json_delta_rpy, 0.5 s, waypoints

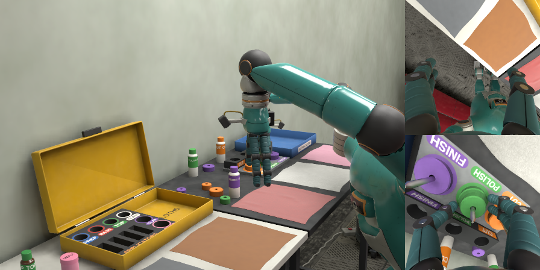R 323 -554 50, 0 0 -100, 1 100 0, 55, tips 0 -36 146, 12 35 147, -12 37 147. L 502 208 247, 0 0 -100, 0 -100 0, 126, tips 0 75 145, 12 -74 147, -12 -74 147. Base. Camera 708 1255 597, -8 -97 -24, -100 9 -3

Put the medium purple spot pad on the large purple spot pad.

{"right": {"position": {"x": 0.0, "y": 0.0, "z": 23.6}, "grip": 0.45, "thumb": {"thumb_x": 0.0, "thumb_y": -0.9, "thumb_z": 0.0}, "index": {"index_x": 0.0, "index_y": 1.2, "index_z": 0.0}, "middle": {"middle_x": 0.0, "middle_y": -0.7, "middle_z": 0.0}}, "base": {"forward": -0.1, "left": -0.1, "turn_left": 0.0}}
